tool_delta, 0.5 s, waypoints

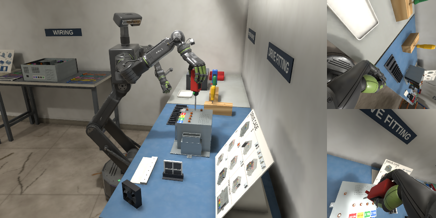R 158 321 1203, 0 100 1, 78 1 -62, 36, tips 15 20 124, 22 70 126, 4 70 126, -13 67 122, -28 65 109. L 17 565 1871, -6 -4 -100, -53 -85 7, 0, tips 15 -44 124, 21 -54 126, 4 -51 125, -13 -51 121, -28 -53 109. Base. Camera 676, -1 37 93, 100 3 0

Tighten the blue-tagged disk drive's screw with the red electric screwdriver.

R423508508500500508485t503541484i499476493m500485494r500494498l500500500 L500500500t500496499i500503499m500501500r500500500l500500500 B500500500
